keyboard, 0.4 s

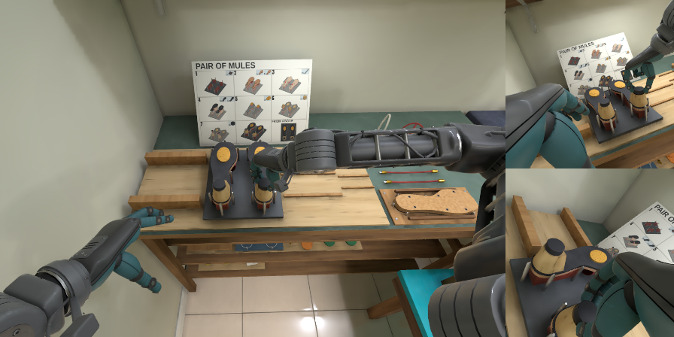R 32 501 367, -2 100 1, -65 -2 76, 26, tips 14 27 124, 24 67 125, 7 68 126, -10 43 56. L -165 413 152, 37 91 18, 2 18 -98, 96, tips 15 12 123, 21 -106 124, 4 -106 125, -13 -107 122. Head -46 50. Camera 1520, 0 77 64, 100 0 0

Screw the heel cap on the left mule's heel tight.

R> a1 w1 e45 x15
